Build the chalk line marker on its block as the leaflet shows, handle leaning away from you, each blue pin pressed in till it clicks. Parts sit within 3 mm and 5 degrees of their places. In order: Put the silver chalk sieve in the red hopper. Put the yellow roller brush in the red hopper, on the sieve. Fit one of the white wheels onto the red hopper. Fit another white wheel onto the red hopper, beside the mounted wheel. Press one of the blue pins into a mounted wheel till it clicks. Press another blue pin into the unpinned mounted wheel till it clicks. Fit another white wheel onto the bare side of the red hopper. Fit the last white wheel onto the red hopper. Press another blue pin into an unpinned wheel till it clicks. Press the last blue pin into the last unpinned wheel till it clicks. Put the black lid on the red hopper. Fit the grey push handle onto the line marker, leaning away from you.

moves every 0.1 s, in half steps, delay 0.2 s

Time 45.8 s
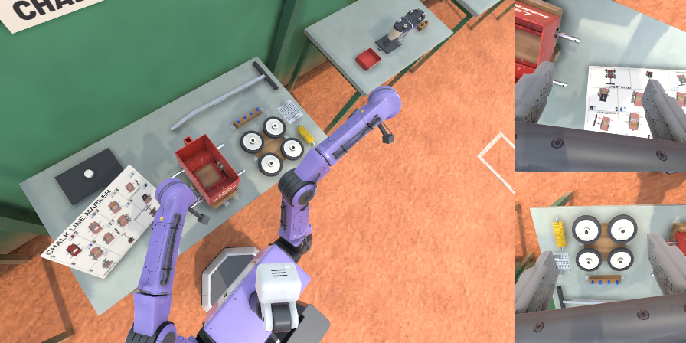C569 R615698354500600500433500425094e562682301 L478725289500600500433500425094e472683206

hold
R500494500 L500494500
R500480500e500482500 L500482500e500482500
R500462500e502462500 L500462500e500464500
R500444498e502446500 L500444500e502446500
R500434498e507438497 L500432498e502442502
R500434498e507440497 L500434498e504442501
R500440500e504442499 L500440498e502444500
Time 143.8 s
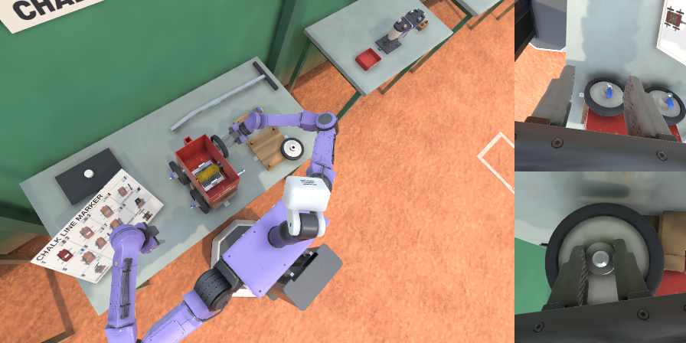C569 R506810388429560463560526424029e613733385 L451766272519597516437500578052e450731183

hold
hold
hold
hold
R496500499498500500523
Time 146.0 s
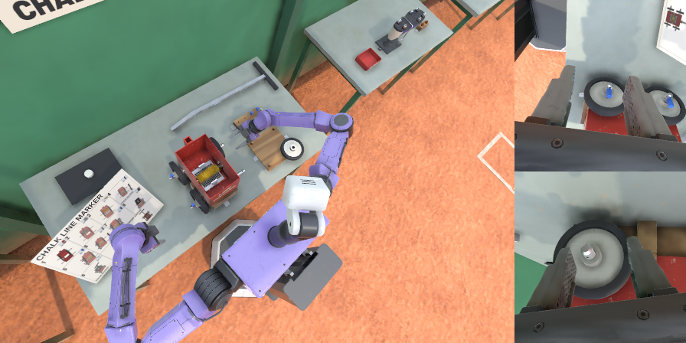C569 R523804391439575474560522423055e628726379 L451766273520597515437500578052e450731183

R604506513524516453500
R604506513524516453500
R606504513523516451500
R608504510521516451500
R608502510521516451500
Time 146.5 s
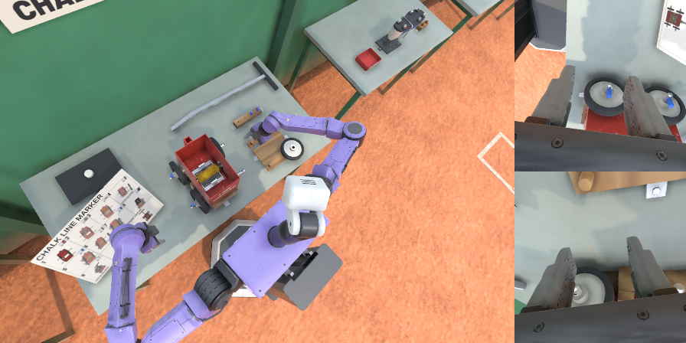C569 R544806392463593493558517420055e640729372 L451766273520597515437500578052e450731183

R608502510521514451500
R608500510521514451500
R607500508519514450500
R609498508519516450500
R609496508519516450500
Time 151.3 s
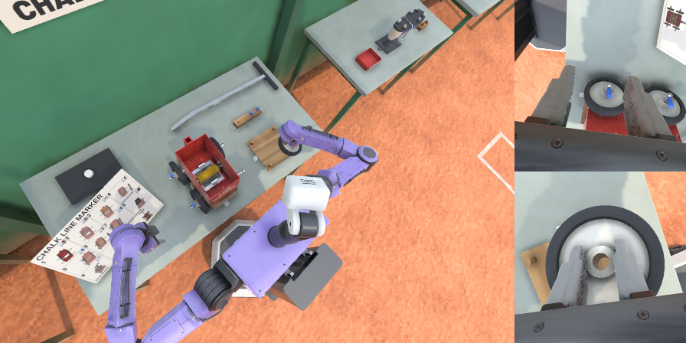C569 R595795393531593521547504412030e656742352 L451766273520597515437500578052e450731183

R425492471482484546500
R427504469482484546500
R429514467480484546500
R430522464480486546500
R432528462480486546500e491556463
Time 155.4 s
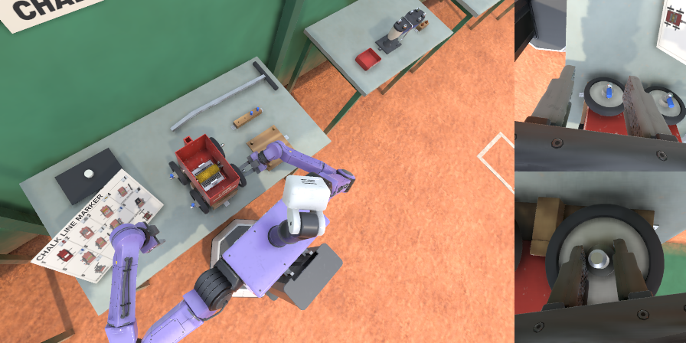C569 R530810352428558462560526425032e646774338 L451766273519597515437500578052e450731183

hold
hold
hold
hold
R507494505
R516488509
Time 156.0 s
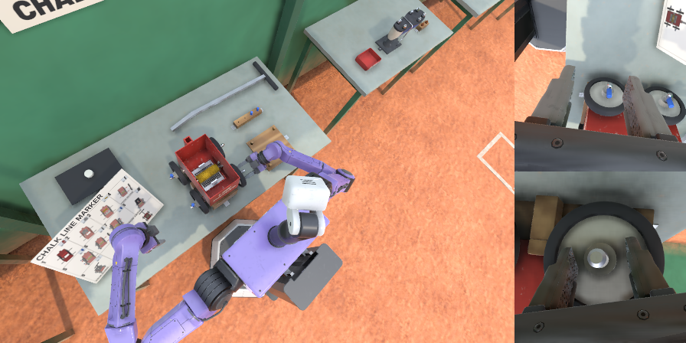C569 R529810352428558461561526425052e646774339 L451766273520597516437500578052e450731183

R532476520500502500500
R544468530500504498478
R550464552502510491500
R547466568505516485500
R541476588508524476500
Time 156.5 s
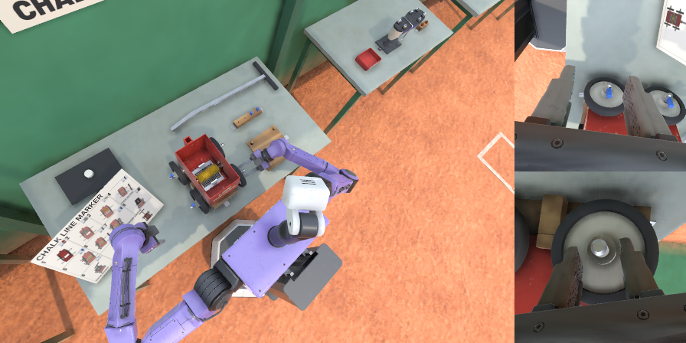C569 R535806355428558462560525424030e648772338 L451766273520597516437500578052e450731183

R531484602509530472500
R525494609510534468500
R519498614510536468500e488474555
R516502615508536466500e484470564
R514504615506536466500
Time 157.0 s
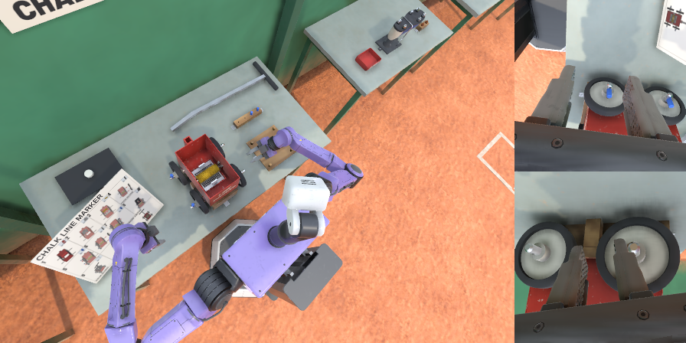C569 R542803373434572478550520416030e651766342 L451766273520597516437500578052e450731183

R509508614506536464500
R508508608504536467500
R506506586503528473500
R505504560503520481500
R503502538502512487500
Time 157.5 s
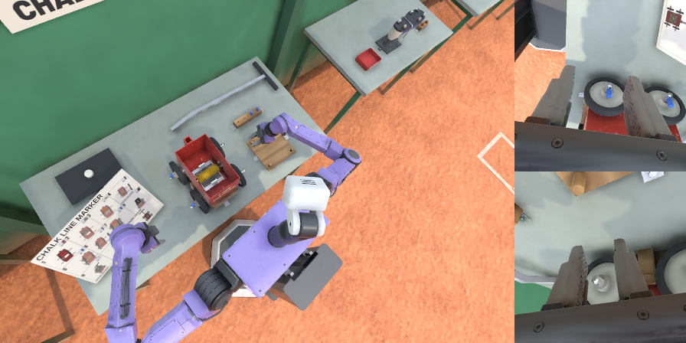C569 R544804396449586495532514406030e646758357 L451766273519597516437500578052e450731183

R501502526500510492500e489464529
R501502524499508492500e494446532
R511504528499510492500e499406537
R527502534500510492500e488338547
R520500533500510492500e475324550
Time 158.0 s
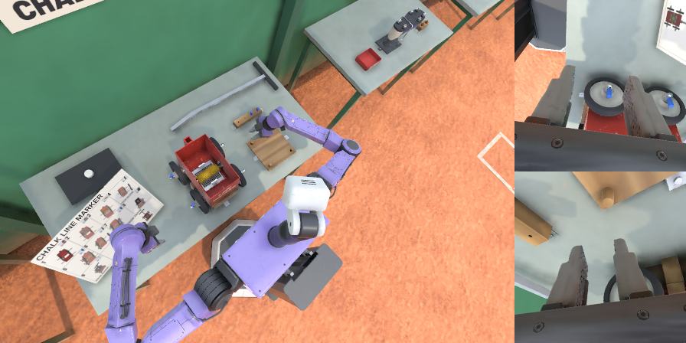C569 R545805403457590500525511404030e643751364 L451766273519597516437500578052e450731183

R501500536500512490500e409266560
R486508554497518482500e371312563
R476512578497526474500
R482514597494532469500
R491514603494534467500
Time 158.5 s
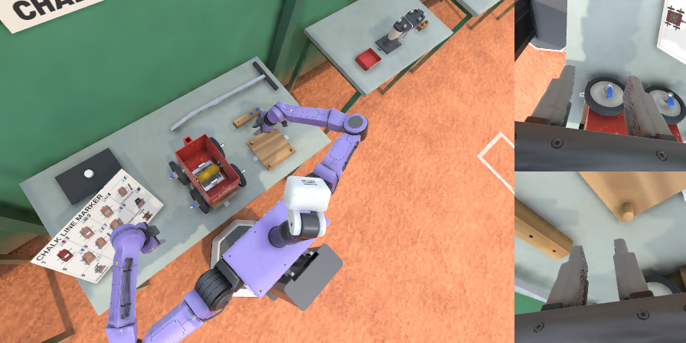C569 R548805412465593503516509402030e635716374 L452766273519597516437500578052e450731183

R500512606492536467500
R503510603492536467500
R502508599490534469500
R502506587491530473500
R500506567492522479500
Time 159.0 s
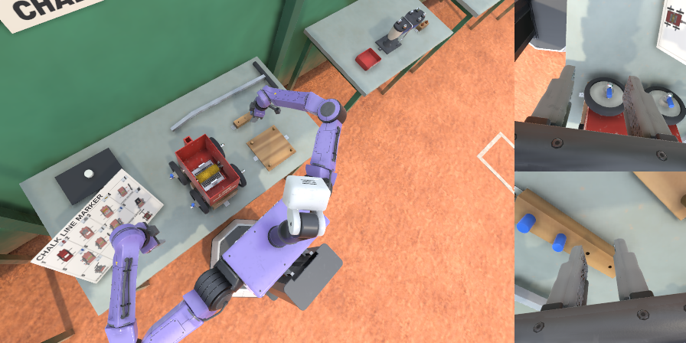C569 R546808432488599503494503400030e608707383 L452766273519597516437500578052e450731183

R502502544495516487500
hold
R502498510
hold
hold
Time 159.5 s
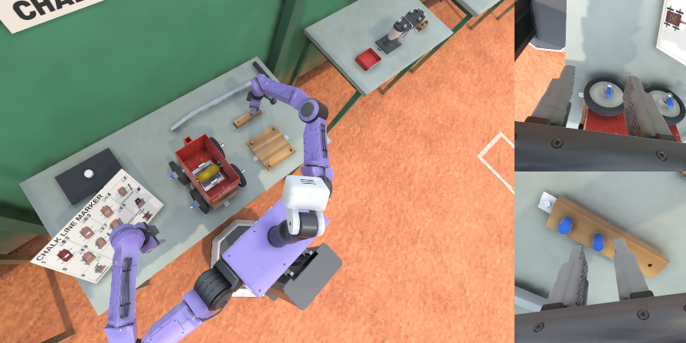C569 R546809443500600499481499402030e592713386 L451766273519597515437500578052e450731183

hold
R502512502
R504526501502500500500
R504548501
R504560501
R504556501
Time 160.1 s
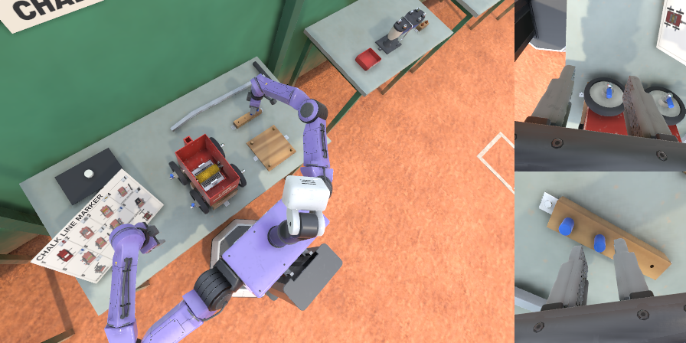C569 R547810443500600500481500402030e592714386 L451766273520597516437500578052e450731183

R502542502
hold
hold
hold
R500500500
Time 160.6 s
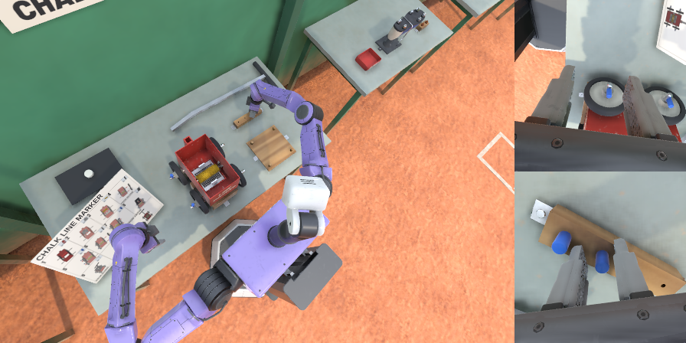C569 R547820444500600500481500402030e590720387 L451766273520597515437500578052e450731183

R500500500500500500470
hold
hold
hold
hold
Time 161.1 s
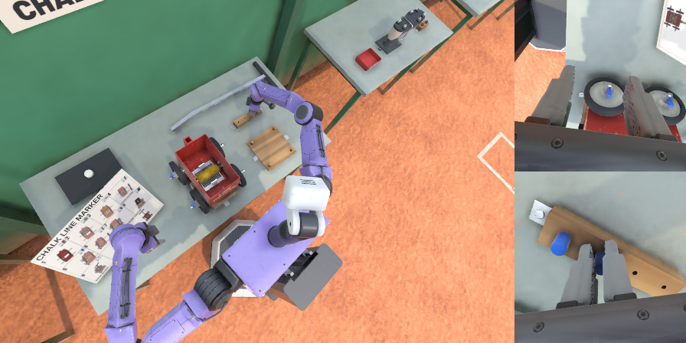C569 R547820444500600500481500402013e590720387 L451766273520597515437500578052e450731183

hold
R502496500
R502486500
R500468498
R497446493500498500500
R486432478500490500500
R469428455500480500500
R452434430500468498500
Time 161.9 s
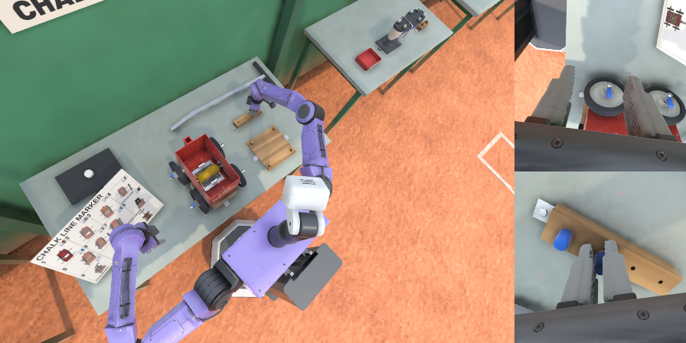C569 R547817444500600500481500402013e591717386 L451766273520597515437500578052e450731183

R436442408500458498500
R425448394500452498500
R422450387498448500500e486442478
R421452385498448500500e479448477
R421456383498448500500
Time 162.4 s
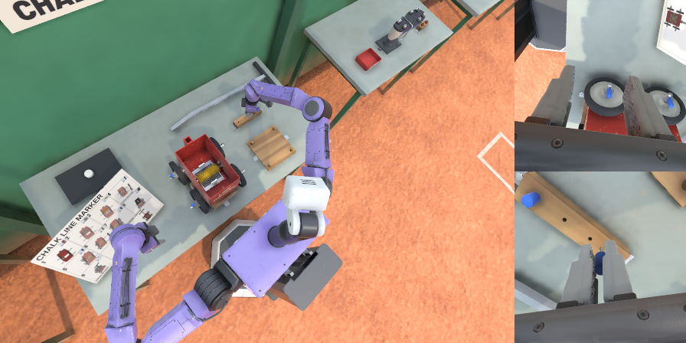C569 R538803430500600501502501400013e593705384 L451766273520597515437500578052e450731183

R419462383498448498500
R417470383500448500500
R417482385500448500500
R420496389500450500500
R431504403498456500500
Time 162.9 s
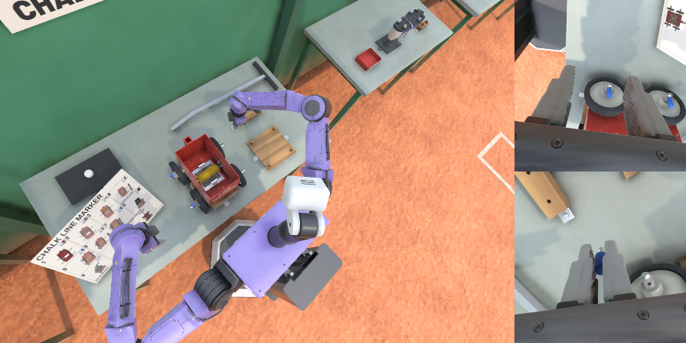C569 R522795408501600501537500407013e588696379 L451766273520597515437500578052e450731183

R448510426498466500500
R465510454498478500500
hold
hold
hold
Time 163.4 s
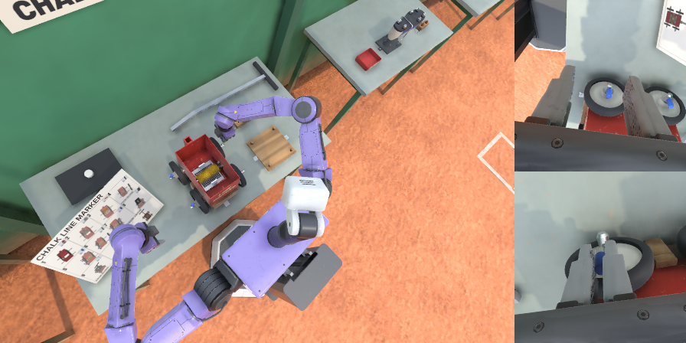C569 R509795390501600501562500421013e578695377 L451766273520597516437500578052e450731183

hold
R500506500
R500512500
R502524502
R502532502500502502500
R502538502
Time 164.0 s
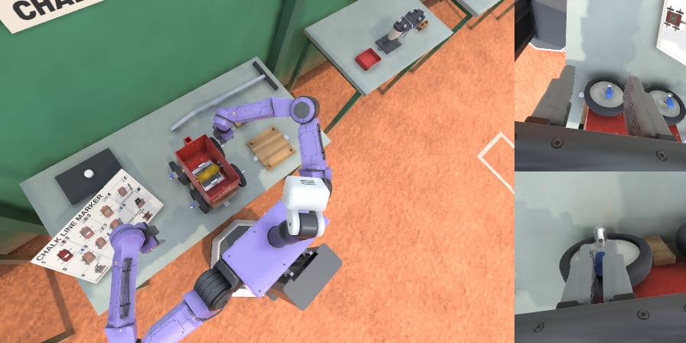C569 R508796389500600500563500422013e577696377 L451766273520597516437500578052e450731183

R500540500
R500540500
R500540500
R500538500
R500532500
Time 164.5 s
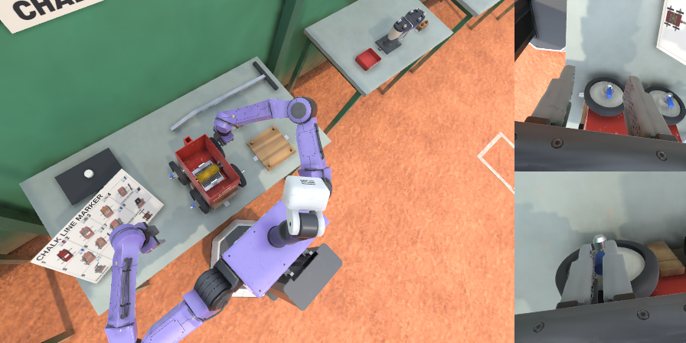C569 R508803389500600500562500422013e576699378 L451766273519597516437500578052e450731183

R500526500
R500516502
R500502502
R500496502
R500494500
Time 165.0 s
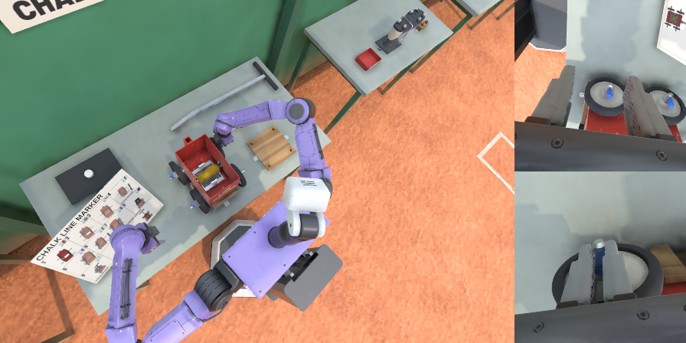C569 R508806389499600500562501422013e575701379 L451766272520597516437500578052e450731183

hold
hold
hold
R500494500500500500518
hold
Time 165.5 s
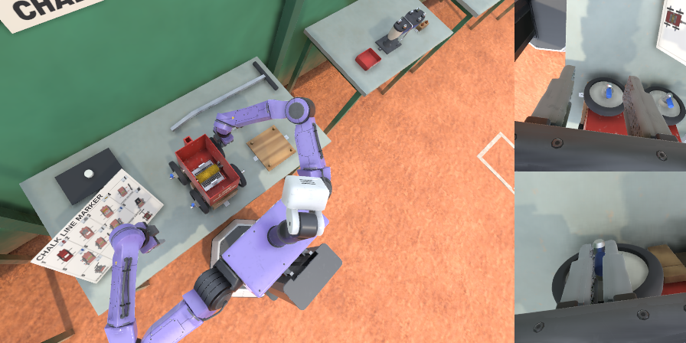C569 R508806389500600500562500422013e575700379 L451766273520597515437500578052e450731183

hold
hold
hold
hold
hold
R502490500
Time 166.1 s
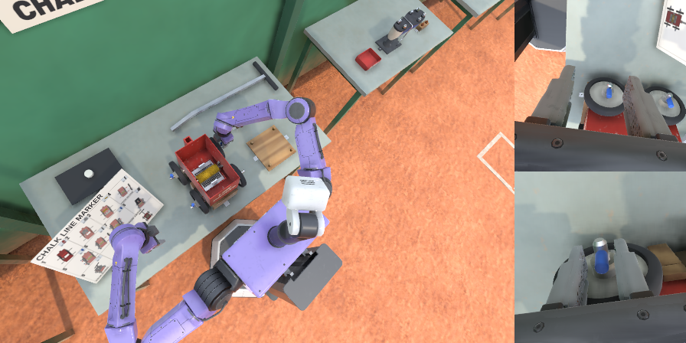C569 R508805389500600500562500422031e575700379 L451766273520597515437500578052e450731183

R502480502
R503460506500498500500e511474492
R508446513500494500500
R522450530500488500500
R541464553500480500500
R558490579500470500500
